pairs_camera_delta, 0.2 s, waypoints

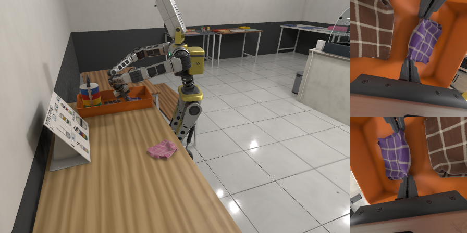R -397 -174 1818, 44 80 41, -86 51 -8, 2. L -364 -121 1717, 33 66 68, 85 -52 8, 2. Base. Camera 760, 0 -88 -48

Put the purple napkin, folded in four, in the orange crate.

R: position x=-12 y=+12 z=+1 rotation rx=+0.0 ry=-0.1 rz=+0.2 grip=-1 | L: position x=-11 y=+11 z=+2 rotation rx=-0.1 ry=+0.0 rz=+0.1 grip=+1 | base forward=+0 left=+0 turn_left=+0.0
